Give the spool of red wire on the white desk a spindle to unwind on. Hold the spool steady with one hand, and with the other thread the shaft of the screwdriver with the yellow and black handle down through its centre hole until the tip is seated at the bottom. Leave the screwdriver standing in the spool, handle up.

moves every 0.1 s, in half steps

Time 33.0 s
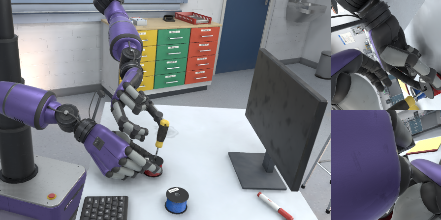C526 R504669493581553524534490407039t526538717i526627719m511579609r482576598l461573589e313607527 L500636500570539441564502577076t526469717i542367719m511367719r483430615l462432604e432559672

R494496501t500487500i500514500m500498509r500500505l501500505 L520464568
R486490498t500481500i500524500m500496513r500496510l502497509 L530464571
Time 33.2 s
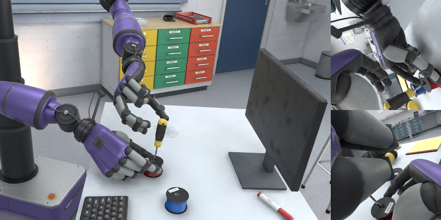C526 R503669493581553524534490407050t526530717i526635719m511577615r482575602l461572593e313607527 L502632507570539441564501577076t526469717i542367719m511367719r482430616l462432604e438557681

R475482493t500483500m500497513r500498506l501498505 L534464570
R460470487i500508500m500500510r500497509l502497508 L533466566
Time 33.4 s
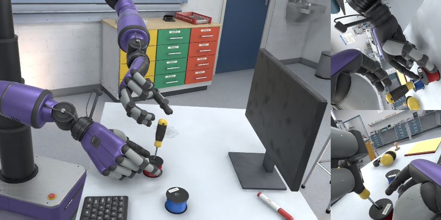C526 R500666492581553524534490406068t526518717i526650719m511575624r482572607l462570597e310607526 L506629515570539440564502576076t526469718i542367719m511367719r482430616l462432604e442554689

R449462485i500498500m500501507r500498508l502497505 L531468562
R439450484r500497506l502498505 L526472555
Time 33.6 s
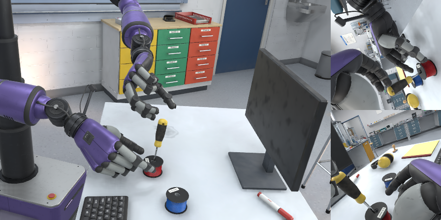C526 R494662490581554523533490406069t526516717i526648719m511576628r482571613l463568602e304607523 L509626521570539440565502576076t526469718i542367719m511367719r482430616l462432604e446551697

R437438485r500500503l501500503e450486430 L523474547
R439432484m500500501r500500502l500501502e453482426 L517480538
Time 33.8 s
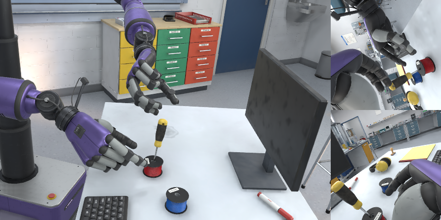C526 R487655488581554522533490406069t526516717i526647719m511576629r482570615l463568604e296606517 L511624526569539440565502576076t526469718i542367719m511367719r482430616l462432604e448549702

R445436483e462480431 L514484528
R452442489e469480440 L508488515
